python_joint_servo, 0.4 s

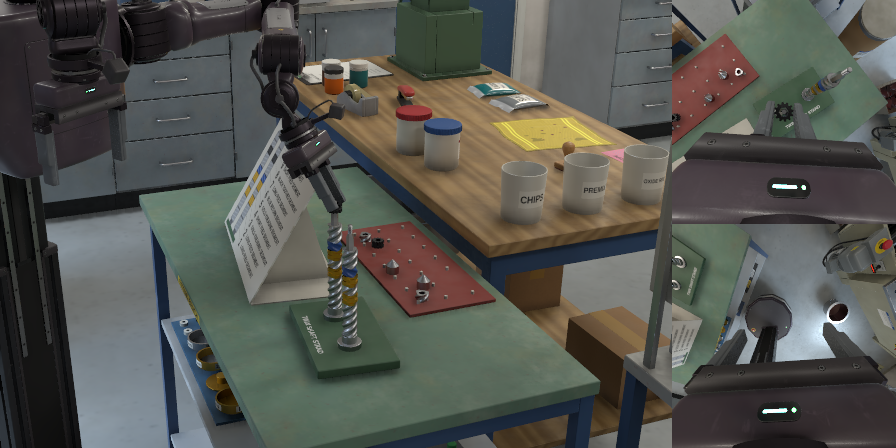R joints -20 141 48 118 -77 48 155, 396 -200 468, 0 0 -100, 0 -100 0, 110. L joints 97 76 -102 130 -72 -29 -28, 458 302 260, 49 11 -87, 21 -98 0, 26. Torso joints 832. Base. Camera 1398 -1026 924, -53 75 -40, 82 58 0
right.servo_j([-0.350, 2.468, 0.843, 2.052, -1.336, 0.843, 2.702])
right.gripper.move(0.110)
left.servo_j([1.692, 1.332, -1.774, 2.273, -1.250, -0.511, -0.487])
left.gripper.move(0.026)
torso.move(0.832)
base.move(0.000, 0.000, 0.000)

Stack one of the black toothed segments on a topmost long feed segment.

left.servo_j([1.632, 1.331, -1.804, 2.251, -1.165, -0.567, -0.536])
left.gripper.move(0.016)
